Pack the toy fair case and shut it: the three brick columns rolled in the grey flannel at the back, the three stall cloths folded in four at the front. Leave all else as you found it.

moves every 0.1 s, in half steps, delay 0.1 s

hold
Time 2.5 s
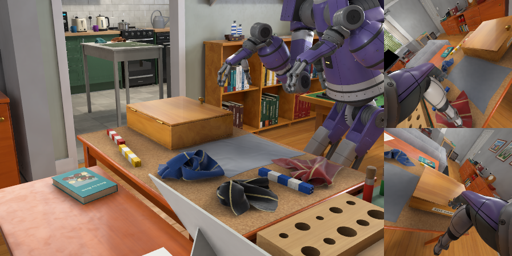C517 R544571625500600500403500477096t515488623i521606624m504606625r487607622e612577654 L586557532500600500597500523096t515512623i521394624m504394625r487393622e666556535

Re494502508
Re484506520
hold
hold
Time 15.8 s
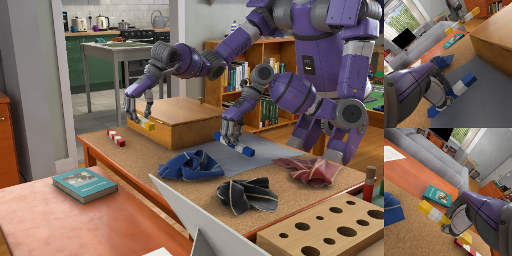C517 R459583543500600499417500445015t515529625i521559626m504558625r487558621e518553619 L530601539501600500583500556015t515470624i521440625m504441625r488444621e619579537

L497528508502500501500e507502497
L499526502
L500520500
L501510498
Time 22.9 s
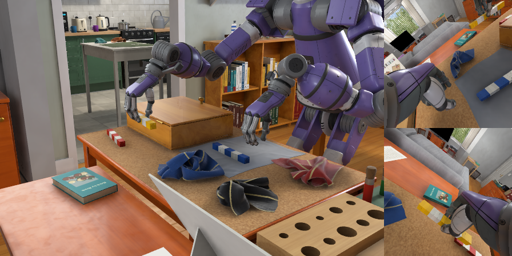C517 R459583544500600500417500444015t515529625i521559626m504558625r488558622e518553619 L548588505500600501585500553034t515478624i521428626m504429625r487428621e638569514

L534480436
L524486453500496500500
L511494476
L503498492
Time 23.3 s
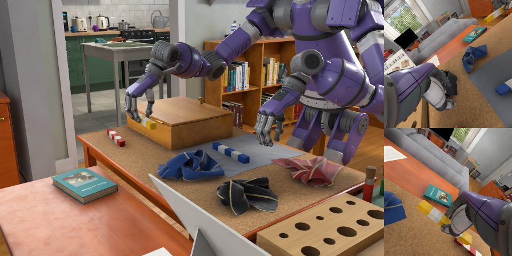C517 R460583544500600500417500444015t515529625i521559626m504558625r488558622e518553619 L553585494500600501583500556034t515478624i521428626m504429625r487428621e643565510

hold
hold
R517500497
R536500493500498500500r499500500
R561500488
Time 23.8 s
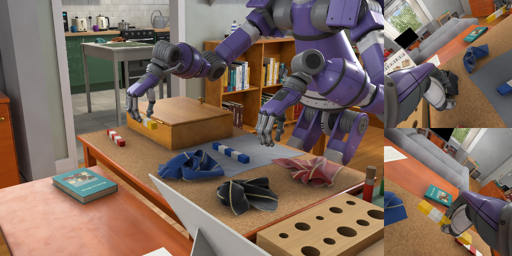C517 R463583543500600499417500444015t515529625i521559626m504558625r488558622e520555620 L553585494500600500583500556034t515478624i521428626m504429625r487428621e642565510

R575500485500498500500
R584500482500496500500
R583500484
R583500484501496498500
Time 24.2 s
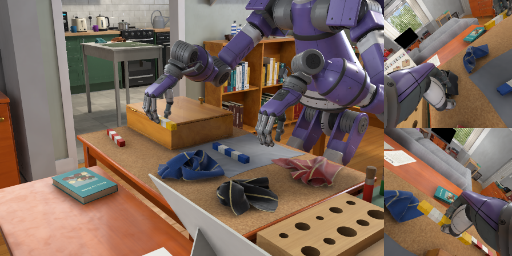C517 R479583540500600499418499442015t515529625i521559626m504558625r487558622e525561620 L553585494500600500583500556034t515478624i521428626m504429625r487428621e642565510

R582500483e514514500
R583500484500496500500e505506503
R584502486e511510502
R581506494500496500500
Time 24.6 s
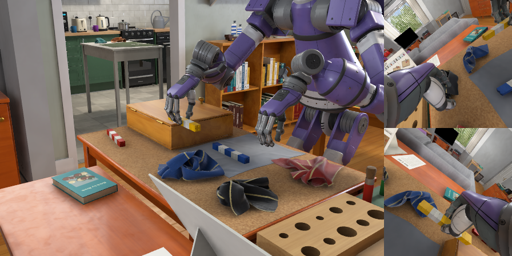C517 R496583537499600499420499441015t515529625i521559626m504558625r487558622e528563621 L553585495500600500583500556034t515478624i521428626m504429625r487428621e642565510

R581510501501496498500e518516505
R582516511e517518514
R580518517501496498500
R579522522
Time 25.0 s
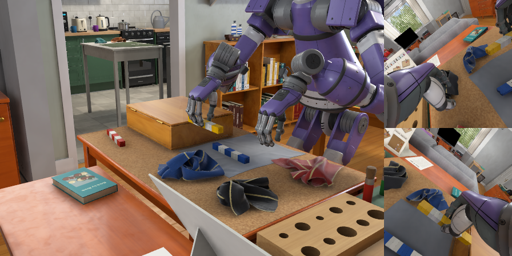C517 R513586538500600500421500439015t515529625i521559626m504558625r487558622e532568623 L553585495500600500583500556034t515478624i521428626m504429625r487428621e642565510

R578520521500496500500
R578522521
R575524521500496500500
R566530520
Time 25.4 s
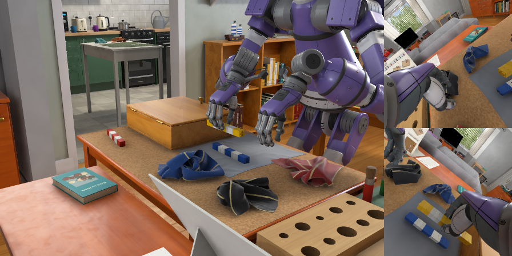C517 R529591543500600499423499437015t515529625i521559626m504558625r487558622e539573628 L553585494500600500583500556034t515478624i521428626m504429625r487428621e642565510

R549534516
R534540511e517510521
R522544510
R513542506
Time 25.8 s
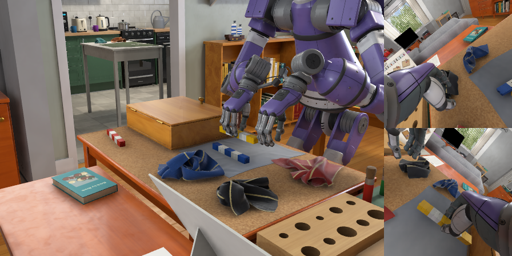C517 R537599546500600500423499436015t515529625i521559626m504558625r487558622e544576632 L553585494500600500583500556034t515478624i521428626m504429625r488428621e642565510

R508538503
R503532502
R502530501
R500522500
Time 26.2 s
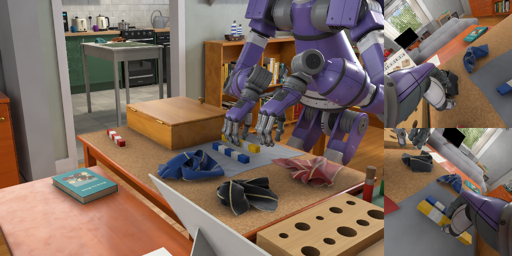C517 R538606546500600500423500436015t515529625i521559626m504558625r487558622e546577635 L553585494500600500583500556034t515478624i521428626m504429625r487428621e642565510

R500516500
R500508500
hold
hold
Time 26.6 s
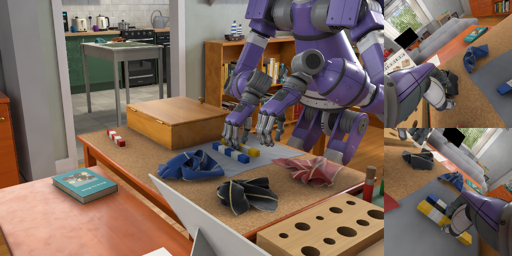C517 R538608546500600500423500436015t515529625i521559626m504558625r487558622e547577635 L553585495500600500583500556034t515478624i521428626m504429625r488428621e642565510

hold
R500502500
R500504500
R500506500
R499506502
R499506502
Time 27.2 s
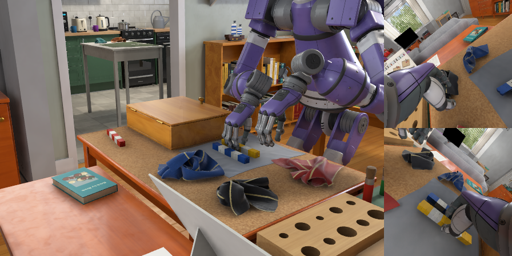C517 R538609546500600500423500436015t515529625i521559626m504558625r487558622e547577636 L553585495500600500583500556034t515478624i521428626m504429625r487428621e642565510

R500508500
R500500500
Rr501497499
hold
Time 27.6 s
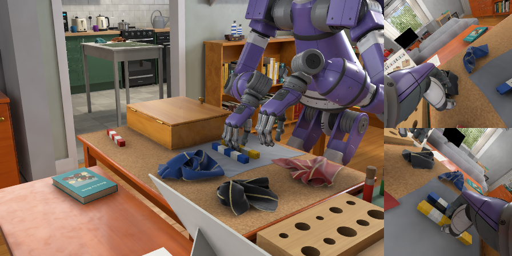C517 R538609546500600500423499436015t515529625i521559626m504558625r487558622e547577636 L553585495500600500583500556034t515478624i521428626m504429625r488428621e642565510

hold
hold
hold
Rt501515496i500491497m500495498r500499500
Rt500506499i500496499m500498499
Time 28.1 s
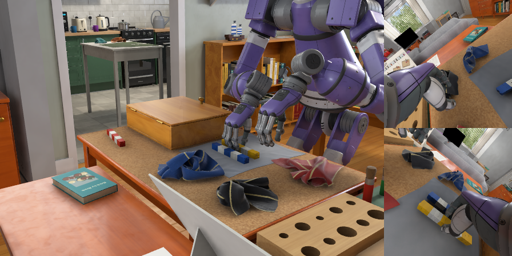C517 R538609546500600500423500436015t515529625i521559626m504558625r488557622e547577636 L553585494500600500583500556034t515478624i521428626m504429625r487428621e642565510

Rt500499500i500501500m500501500r500501500
Rt500499500
Rt500499500i500502500m500502500r500502500
Rt500498500i500502500m500503500r500503500
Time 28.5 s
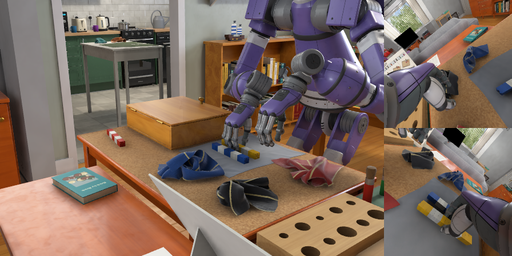C517 R538609546500600500423500436019t515526625i521561626m504560625r487559622e547577636 L553585494500600500583500556034t515478624i521428626m504429625r488428621e642565510

Rt500496500i500506500m500507500r500507500
Rt500497499i500506499m500507500r500508500
Rt500500499
Rt500502499
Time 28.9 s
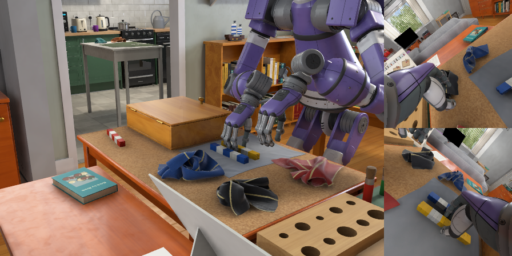C517 R538609546500600500423500436028t515524624i521567625m504567625r487566622e547577636 L553585495500600500583500556034t515478624i521428626m504429625r487428621e642565510

Rt500502500
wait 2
R498484499
R498468499
R500460500
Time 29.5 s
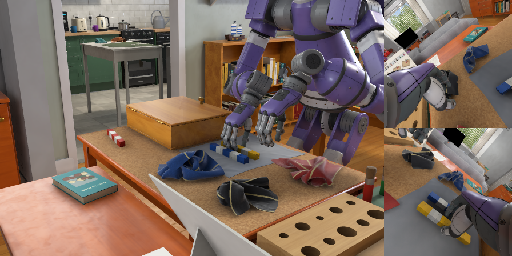C517 R538607546500600499423499436027t515526624i521567625m504567625r487567622e546577635 L553585495500600500583500556034t515478624i521428626m504429625r487428621e642565510

R500462500
R500476500
hold
hold
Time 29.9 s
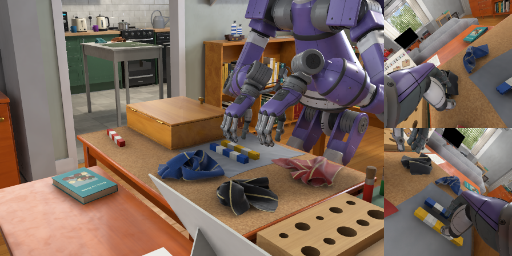C517 R538601546500600500423500436027t515526624i521567625m504567625r487567622e546577633 L553585494500600500583500556034t515478624i521428626m504429625r487428621e642565510

R500500500
R498498499t500497500i500503500m500504500r500504500
R488486499t500491500i500509500m500509500r500510500
R476472500500502500500t500490500i500510500m500510500r500511500
R460456502501504498500
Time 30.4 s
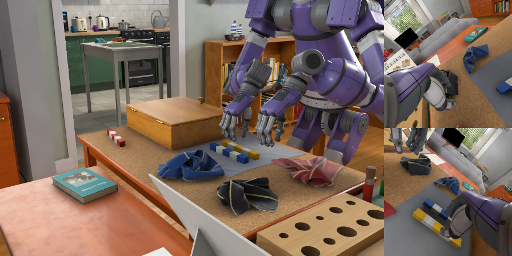C517 R536598546500600500423500437041t515519624i521575625m504575625r487576622e544576633 L553585494500600500583500556034t515478624i521428626m504429625r487428621e642565510

R449444504501504498500
R440442508500504500500e458476487
R435448511502506501500e457474495
R427458519502506501500e461476505
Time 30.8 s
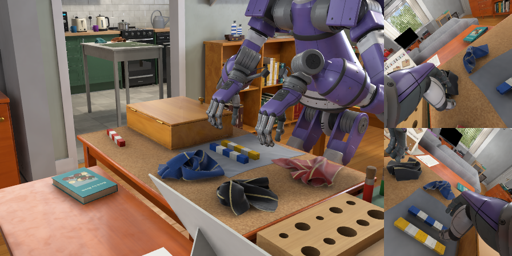C517 R524587548500600500421500439047t515516624i521578625m504578625r487579622e537572630 L553585495500600500583500556034t515478624i521428626m504429625r487428621e642565510

R423470525500506500500
R418482532500506500500
R412484535
R413488536500504500500
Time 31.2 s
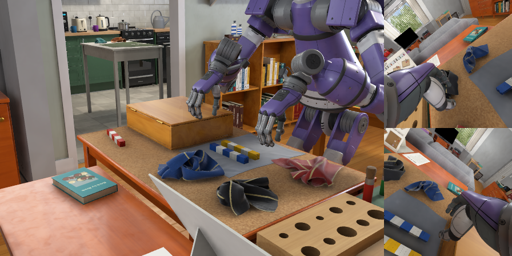C517 R507582554500600501418501442047t515516624i521578625m504578625r487579622e530568635 L553585495500600500583500556034t515478624i521428626m504429625r487428621e643565510

R412488535500506500500
R412486535500506500500
R413486536500506500500
R413490536499506502500
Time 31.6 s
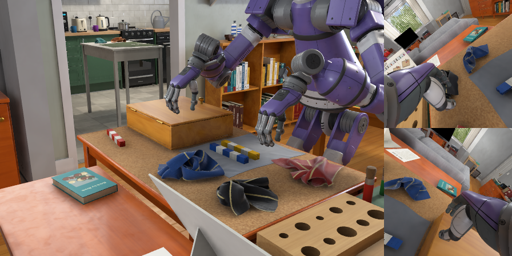C517 R489579561501600500416501445047t515516624i521578625m504578625r487579622e525563641 L553585494500600500583500556034t515478624i521428626m504429625r487428621e643565510

R410494534
R409500531500504500500e474474517
R408502530502506501500e475472512
R411504529502506501500
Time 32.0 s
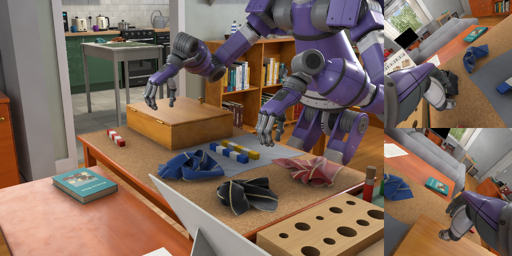C517 R470579567501600501414501448047t515516624i521578625m504578625r487579622e520558644 L553585495500600500583500556034t515478624i521428626m504429625r488428621e642565510

R409504531499506502500
R409506531
R411504529499504502500
R411504529500506500500
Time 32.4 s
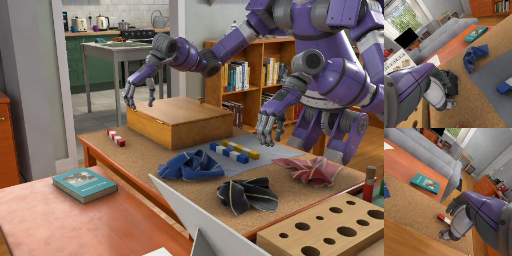C517 R452580574501600500413501451047t515516624i521578625m504578625r487579622e515553643 L553585495500600500583500556034t515478624i521428626m504429625r487428621e643565510

R412506527
R423514525501504503500
R435522521501504503500
R457536514
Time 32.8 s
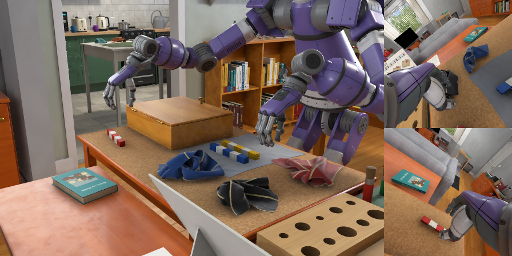C517 R435582579501600501411501454047t515516624i521578625m504578625r487579622e511548639 L553585495500600500583500556034t515478624i521428626m504429625r487428621e643565510

R473544508
R487552505
R489554505
R492546504
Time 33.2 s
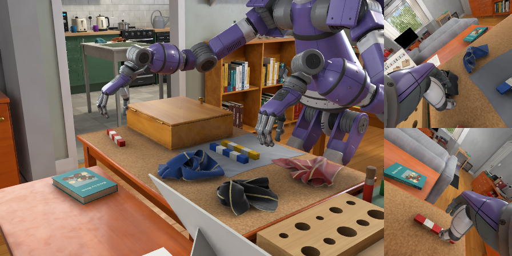C517 R431592581500600501411501454047t515516624i521578625m504578625r487579622e512548637 L553585495500600500583500556034t515478624i521428626m504429625r487428621e643565510

R495532504
R499518502
R500506500
hold
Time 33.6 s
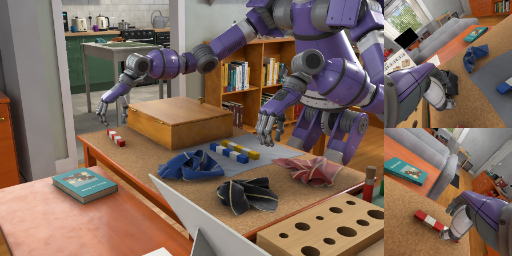C517 R431597581500600500411500454047t515516624i521578625m504578625r487579622e512549636 L553585495500600500583500556034t515478624i521428626m504429625r488428621e642565510

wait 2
R499506502
R497514501500498500500
R498524499500496500500
R498528499500496500500
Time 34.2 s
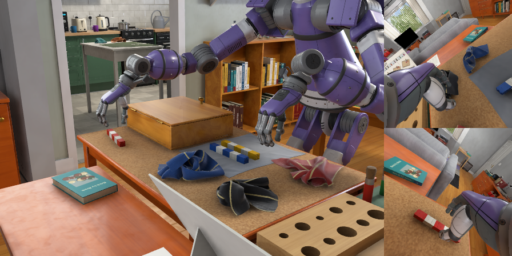C517 R430599581500600501412500453047t515516624i521578625m504578625r487579622e512549635 L553585495500600500583500556034t515478624i521428626m504429625r487428621e643565510

R498534499500496500500
R498532499500496500500
R498532499500496500500
R497532501500496500500
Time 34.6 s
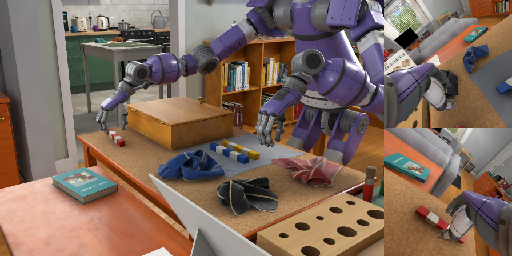C517 R430605581500600501413501451047t515516624i521578625m504578625r487579622e513549633 L553585495500600500583500556034t515478624i521428626m504429625r488428621e643565510

R497526501497496501500
R500520500
R500510500500498500500
R500504500
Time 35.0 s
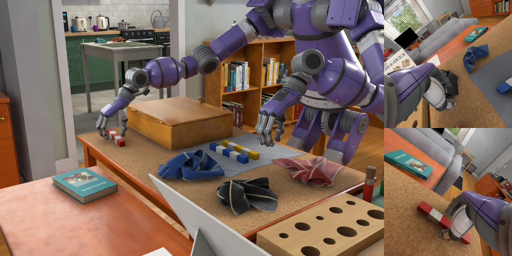C517 R430610581500600500414500449047t515516624i521578625m504578625r487579622e513549631 L553585495500600500583500556034t515478624i521428626m504429625r487428621e643565510

hold
hold
Rt500504500i500498500m500497500r500497500
Rt500506500i500495500m500495500r500495500
Rr500495500
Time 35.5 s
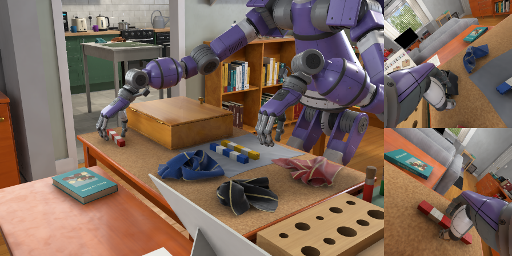C517 R429610581500600500414500448045t515517624i521577625m504577625r487578622e513549631 L553585495500600500583500556034t515478624i521428626m504429625r488428621e643565510

Rt500505500i500496500m500495500r500495500
Rt500504500i500496500m500495500r500494500
Rt500504500i500496500m500495500r500494500
Rt500504500i500496500m500495500r500494500
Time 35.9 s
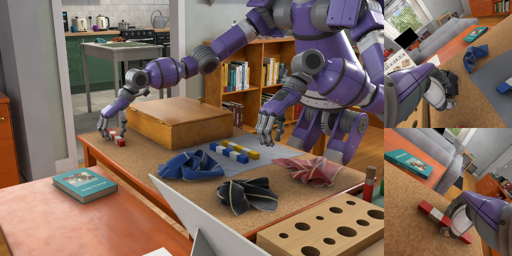C517 R429610581500600500414500448032t515523624i521571625m504570625r487571622e513549631 L553585495500600500583500556034t515478624i521428626m504429625r487428621e643565510

Rt500504500i500496500m500495500r500494500
Rt499504500i500496500m500495500r500494500
Rt499504500i500496500m500495500r500494500
Rt500505500i500496500m500495500r500494500
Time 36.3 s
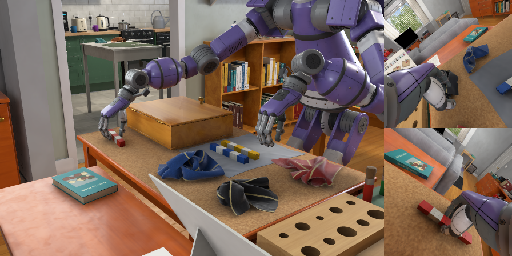C517 R429610581500600500414500448023t515528624i521566625m504564625r487563622e513549631 L553585495500600500583500556034t515478624i521428626m504429625r487428621e643565510

Rt500505500i500496500m500495500r500494500
Rt500500499i500496500m500495500r500494500
Rt500499499i500496500m500500499r500499499
Rt500507498i500499499m500499499r500499499
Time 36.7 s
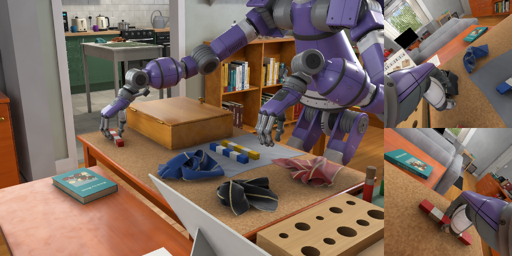C517 R429610581500600500414500448018t515528625i521562625m504560626r487557622e513549631 L553585495500600500583500556034t515478624i521428626m504429625r487428621e643565510

Rt501515497i500497499m500498499
Rt501521495i499494498m500495499r500498499
Ri499491498m500494498
Ri499490497m500493497r501497499
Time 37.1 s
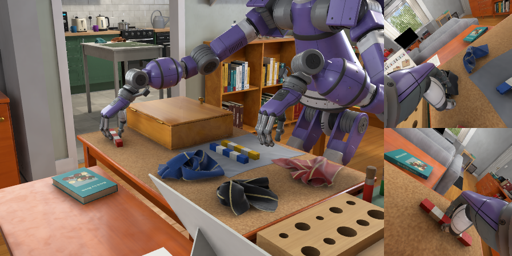C517 R429610581500600500414500448015t516532624i521563625m504561626r487558622e513549631 L553585495500600500583500556034t515478624i521428626m504429625r487428621e643565510

hold
hold
hold
R500492500
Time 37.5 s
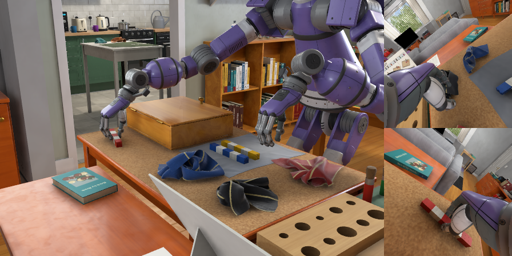C517 R429610581500600500414500448015t516532625i520563625m504560625r488558622e513549631 L553585495500600500583500556034t515478624i521428626m504429625r487428621e643565510

R500482500
R500468500
R502460501
R503456499t499517494r500499500
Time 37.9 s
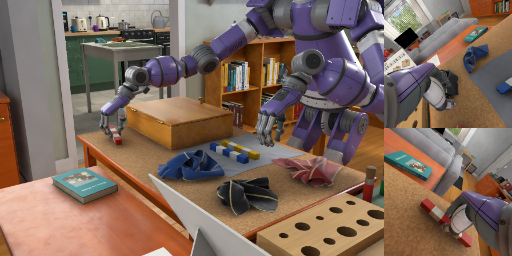C517 R429606581500600500414500449015t516532625i520563625m504560625r488557622e513549633 L553585495500600500583500556034t515478624i521428626m504429625r487428621e642565510

R503456499
R504454498
R508448496
R512442493
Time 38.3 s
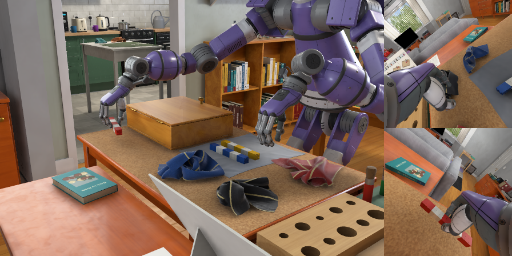C517 R430596581500600500414500448015t516532624i520563625m504560625r488558622e512548636 L553585494500600500583500556034t515478624i521428626m504429625r487428621e643565510

R516438491
R521438487
R526442486e494492516
R540454484
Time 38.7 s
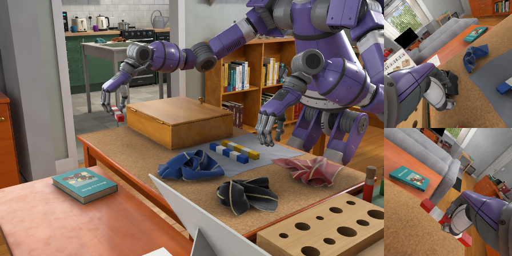C517 R434584579500600500414500449015t516532624i520563625m504560625r488558622e511547639 L553585495500600500583500556034t515478624i521428626m504429625r487428621e643565510

R555468479500498500500
R571486473500496500500
R584494468500496500500
R590500466501496498500t498516495m501493497r500497499
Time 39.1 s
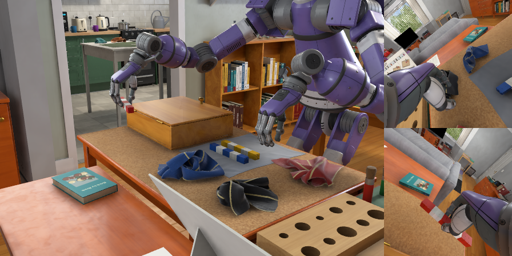C517 R446578574499600500415499447015t516532624i520563625m504560625r488558622e514551643 L553585495500600500583500556034t515478624i521428626m504429625r488428621e642565510

R590500466501496498500
R590500466500496500500
R590502466498496499500
R590502466499496497500
